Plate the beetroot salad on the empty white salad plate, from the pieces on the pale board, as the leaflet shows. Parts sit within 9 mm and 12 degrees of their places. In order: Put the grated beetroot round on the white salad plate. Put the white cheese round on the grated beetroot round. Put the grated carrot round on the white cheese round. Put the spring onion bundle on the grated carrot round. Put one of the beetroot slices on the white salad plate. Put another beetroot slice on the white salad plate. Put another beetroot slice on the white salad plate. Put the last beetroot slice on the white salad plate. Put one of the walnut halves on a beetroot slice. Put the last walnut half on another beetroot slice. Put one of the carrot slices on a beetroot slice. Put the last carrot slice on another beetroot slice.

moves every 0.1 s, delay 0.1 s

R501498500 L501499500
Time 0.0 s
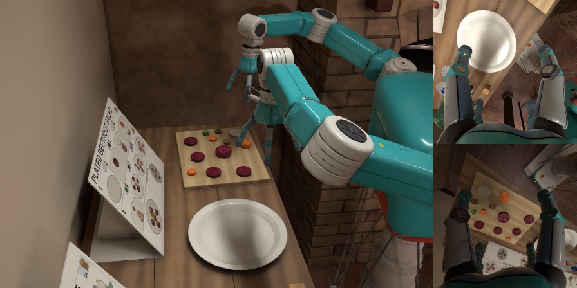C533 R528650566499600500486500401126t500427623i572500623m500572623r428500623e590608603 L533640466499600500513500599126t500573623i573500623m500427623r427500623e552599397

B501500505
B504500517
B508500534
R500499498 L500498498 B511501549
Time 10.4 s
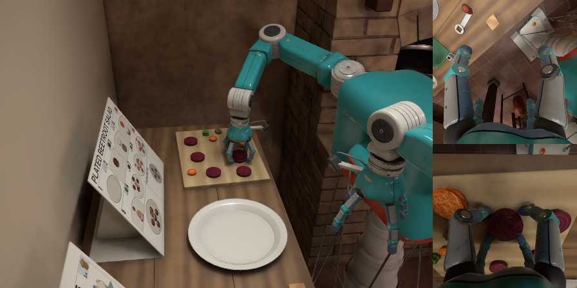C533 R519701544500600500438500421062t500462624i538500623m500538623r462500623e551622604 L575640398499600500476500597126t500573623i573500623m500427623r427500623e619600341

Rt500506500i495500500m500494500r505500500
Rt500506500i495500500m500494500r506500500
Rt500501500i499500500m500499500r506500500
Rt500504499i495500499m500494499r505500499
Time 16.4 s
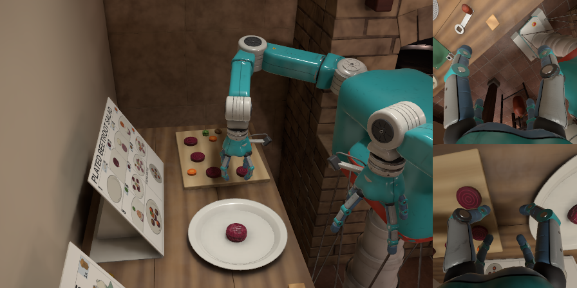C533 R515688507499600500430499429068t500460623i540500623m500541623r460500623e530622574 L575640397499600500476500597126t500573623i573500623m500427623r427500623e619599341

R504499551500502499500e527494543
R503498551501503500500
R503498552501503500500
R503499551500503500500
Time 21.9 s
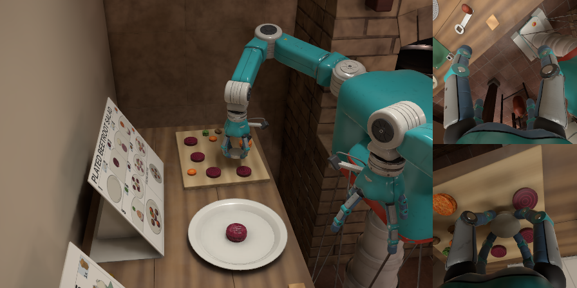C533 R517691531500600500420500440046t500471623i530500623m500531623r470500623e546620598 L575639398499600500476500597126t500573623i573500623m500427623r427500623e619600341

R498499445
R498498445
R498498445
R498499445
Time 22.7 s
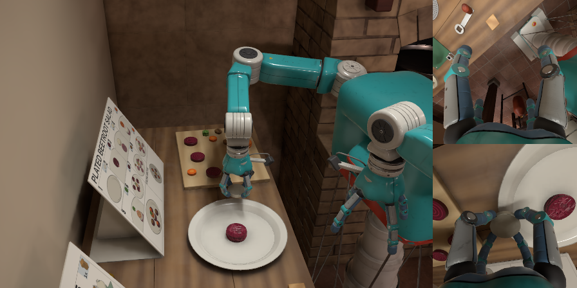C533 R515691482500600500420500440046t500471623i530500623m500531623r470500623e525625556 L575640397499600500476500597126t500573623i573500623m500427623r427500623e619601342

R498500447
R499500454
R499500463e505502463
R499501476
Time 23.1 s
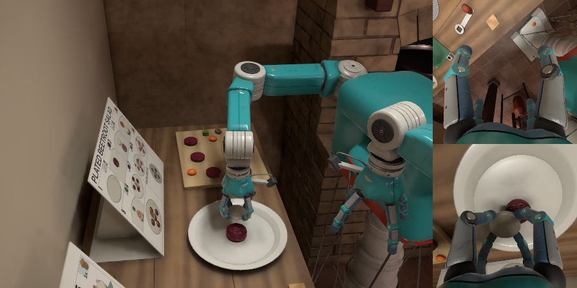C533 R514691461500600500420501441046t500471623i530500623m500531623r470500623e525628534 L575640397499600500476500597126t500573623i573500623m500427623r427500623e619601342

R500502487
R501502495
hold
R501498500
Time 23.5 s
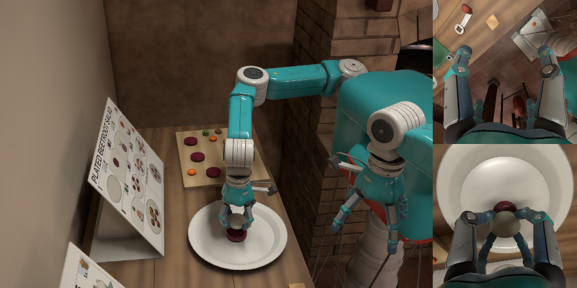C533 R514692455500600500420500441046t500471623i530500623m500531623r470500623e527629526 L575640397499600500477500597126t500573623i573500623m500427623r427500623e619600341

hold
hold
hold
R501506500
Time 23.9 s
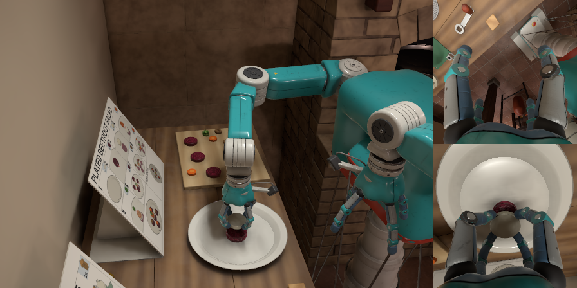C533 R514692455500600500420500440046t500471623i530500623m500531623r470500623e527629526 L575640397499600500476500597126t500573623i573500623m500427623r427500623e619600341

R501513500
R501514501
R501511501
R501508500
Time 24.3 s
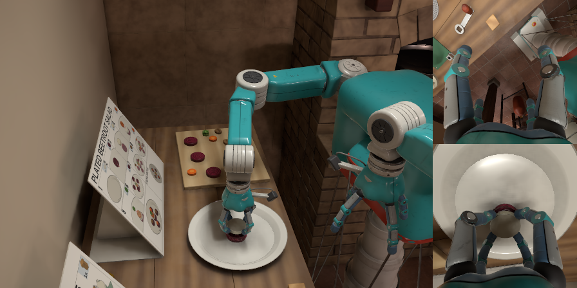C533 R514698456500600500420500440046t500471623i530500623m500531623r470500623e527632526 L575640397499600500476500597126t500573623i573500623m500427623r427500623e619600341

R501505500
hold
hold
Rt500503499i496499499m500497499r504499499
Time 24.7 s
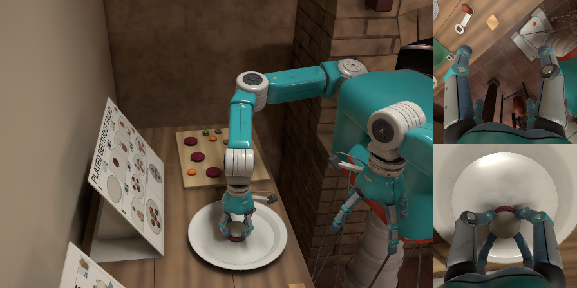C533 R514700455500600500420500440046t500471623i530500623m500531623r470500623e527633526 L575639398499600500476500597126t500573623i573500623m500427623r427500623e619600341

R501499500t500501500i499500500m500499500r501500500
Rt500499500i501500500m500501500r499500500
Rt500498500i502500500m500502500r498500500
R501497500t500496500i503500500m500503500r497500500
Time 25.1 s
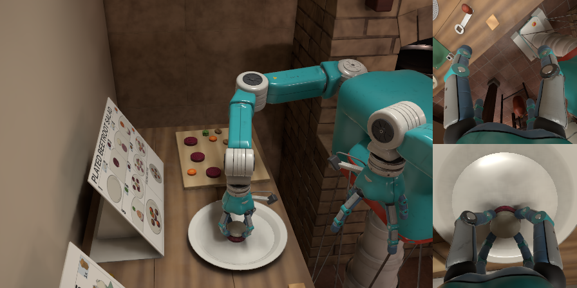C533 R514699455500600500420500441049t500470623i531500623m500532623r469500623e527633526 L575640397499600500476500597126t500573623i573500623m500427623r427500623e619600341

R501494501t500495500i505500500m500504500r496500500
R501489504t500494500i506500500m500505500r495500500
R501486508t500495500
R503486520500499500500m500502500r497500500
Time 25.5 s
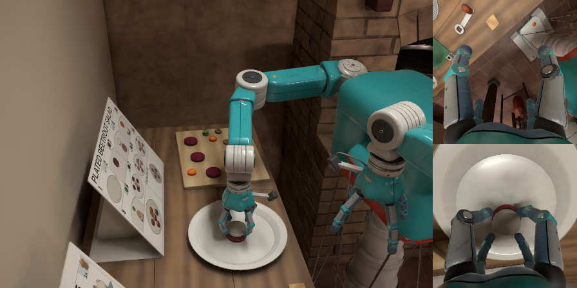C533 R515697457500600500420500440059t500464623i536500623m500536623r464500623e527632527 L575640397499600500476500597126t500573623i573500623m500427623r427500623e619600341

R505488532e495489532
R506491543500499500500e496488542
R507493549
R508496550500499500500
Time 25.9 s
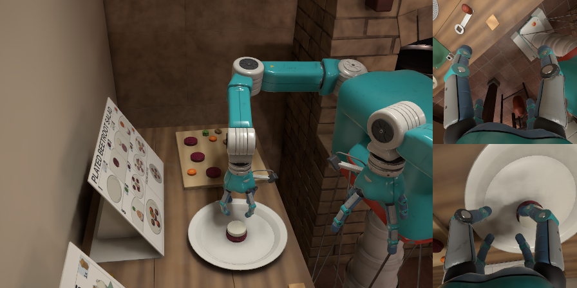C533 R516692472499600500421499439062t500462623i538500623m500537623r463500623e524627540 L575639397499600500476500597126t500573623i573500623m500427623r427500623e619600341

R508498550
R507498550501498499500
R507498551
R507499550500499500500
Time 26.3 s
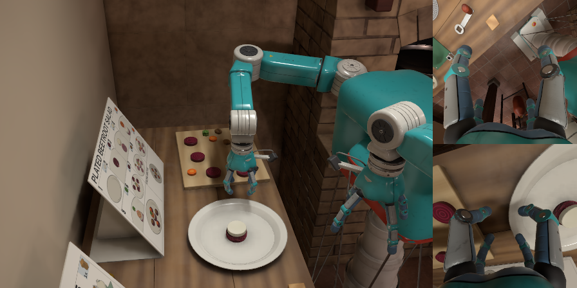C533 R518692494500600500422500438062t500462623i538500623m500537623r462500623e526625562 L575640398499600500476500597126t500573623i573500623m500427623r427500623e619600341

R507499550500499500500e519492545
R508499550
R508498550500499500500
R507498550500498500500
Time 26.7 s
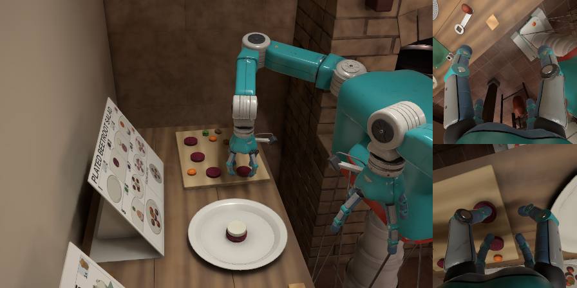C533 R521692516500600500423500437062t500462623i538500623m500537623r462500623e534622582 L575640397499600500476500597126t500573623i573500623m500427623r427500623e619600341

R507499550
R507499550501499500500
R507499550501499500500
R507500550500498499500
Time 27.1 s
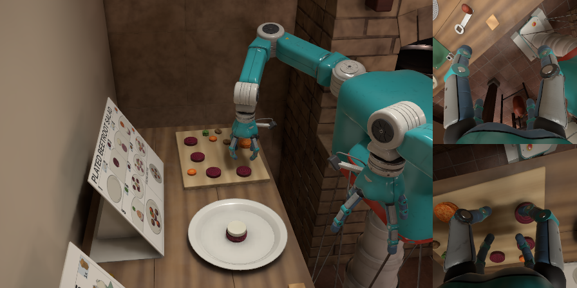C533 R523692538499600500424499435062t500462623i538500623m500537623r462500623e548620601 L575640397499600500476500597126t500573623i573500623m500427623r427500623e619600341

R507501548
R506503544500499500500
R505506538
R504508529500499500500
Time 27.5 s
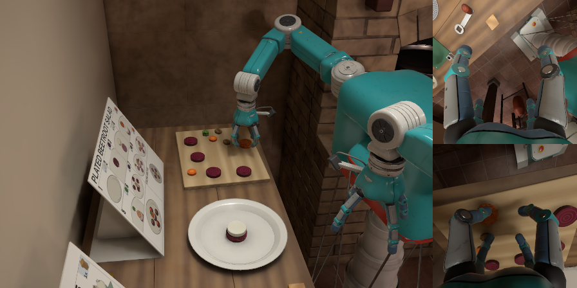C533 R525694558500600500426500433062t500462623i538500623m500537623r462500623e564616612 L575639398499600500476500597126t500573623i573500623m500427623r427500623e619600341

R503509520500499500500
R502508511501499500500
R501506505
hold
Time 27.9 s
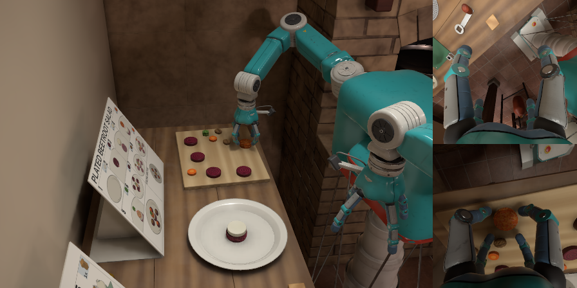C533 R526698566500600500426500432062t500462623i538500623m500537623r462500623e570615615 L575639398499600500476500597126t500573623i573500623m500427623r427500623e619600341

hold
hold
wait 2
R502503498t500505500i495500500m500495500r505500500
R503507497
